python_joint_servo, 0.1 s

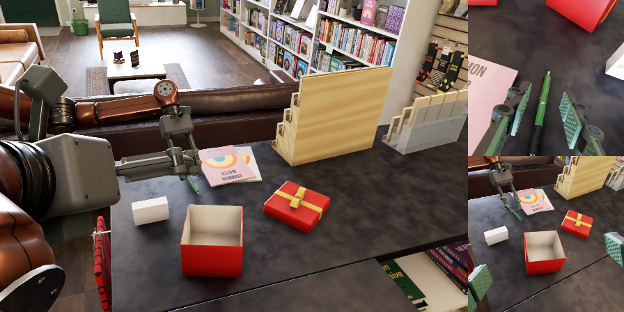R joints 27 63 20 109 -77 87 -45, 492 -288 375, 48 69 -54, 87 -34 35, 138. L joints 37 39 -14 66 -89 84 -76, 638 197 43, 11 -75 -65, -99 -15 0, 42. Torso joints 458. Camera 491 -662 632, 27 81 -52, 95 -30 3
right.servo_j([0.472, 1.093, 0.356, 1.903, -1.337, 1.520, -0.790])
right.gripper.move(0.138)
left.servo_j([0.642, 0.688, -0.246, 1.160, -1.549, 1.458, -1.320])
left.gripper.move(0.042)
torso.move(0.458)

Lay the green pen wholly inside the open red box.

left.servo_j([0.640, 0.684, -0.248, 1.153, -1.551, 1.454, -1.327])
left.gripper.move(0.038)
